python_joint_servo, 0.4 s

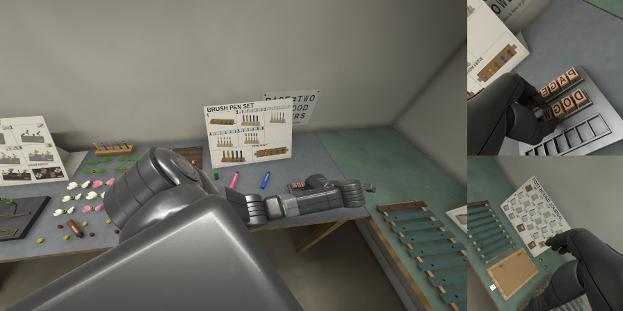R joints -7 119 22 99 109 -63 21, 443 -413 480, 0 0 -100, 100 0 0, 96, tips 15 -12 123, 21 106 124, 4 106 125, -13 107 122, -28 104 102. L joints 29 -1 -26 76 -27 -100 83, 513 168 35, 0 2 -100, -43 -90 -2, 5, tips 15 -33 124, 15 -62 126, 7 -45 63, -10 -43 56, -22 -42 51. Torso joints 380. Base. Head 57 48. Camera 34 63 670, 36 56 -75, 83 -55 0
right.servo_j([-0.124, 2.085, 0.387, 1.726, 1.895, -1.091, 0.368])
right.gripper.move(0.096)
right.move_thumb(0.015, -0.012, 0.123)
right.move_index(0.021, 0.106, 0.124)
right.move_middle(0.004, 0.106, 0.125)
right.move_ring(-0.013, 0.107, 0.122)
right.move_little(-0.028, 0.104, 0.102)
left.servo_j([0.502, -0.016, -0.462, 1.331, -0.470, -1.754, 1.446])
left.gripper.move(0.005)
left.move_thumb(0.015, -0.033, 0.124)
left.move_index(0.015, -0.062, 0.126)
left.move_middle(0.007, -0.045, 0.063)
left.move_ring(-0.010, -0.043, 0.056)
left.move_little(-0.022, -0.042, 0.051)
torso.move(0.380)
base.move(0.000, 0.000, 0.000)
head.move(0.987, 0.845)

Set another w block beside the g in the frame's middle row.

left.servo_j([0.497, -0.013, -0.466, 1.336, -0.469, -1.749, 1.439])
left.gripper.move(0.010)
left.move_thumb(0.015, -0.030, 0.124)
left.move_index(0.015, -0.064, 0.126)
left.move_ring(-0.010, -0.041, 0.056)
left.move_little(-0.022, -0.042, 0.050)
